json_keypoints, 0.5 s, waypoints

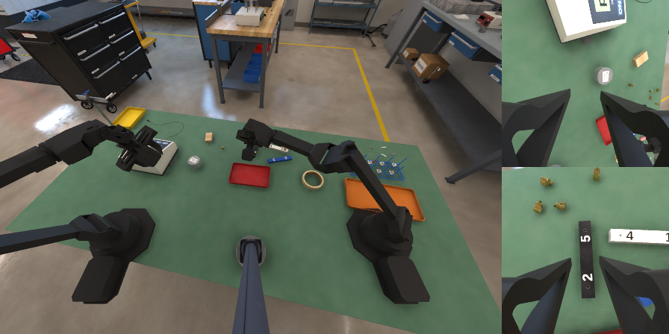R 474 -22 900, 41 -11 -91, -26 -96 0, 34. L 287 338 1030, 30 -18 -94, 79 -50 35, 36. Head 0 55. Camera -88 0 1508, 57 0 -82, 0 -100 0
{"right": {"points": [425.7, -8.9, 1009.2, 481.5, 3.5, 900.3, 467.4, -48.4, 900.5]}, "left": {"points": [250.4, 359.2, 1142.2, 309.0, 324.2, 1039.6, 264.3, 352.2, 1020.0]}, "head": [0.000, 0.960]}

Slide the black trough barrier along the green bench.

{"right": {"points": [433.8, -13.0, 975.4, 489.5, -0.9, 866.4, 475.1, -52.7, 866.6]}, "left": {"points": [250.3, 359.2, 1142.1, 308.8, 324.3, 1039.4, 264.4, 352.1, 1019.9]}}
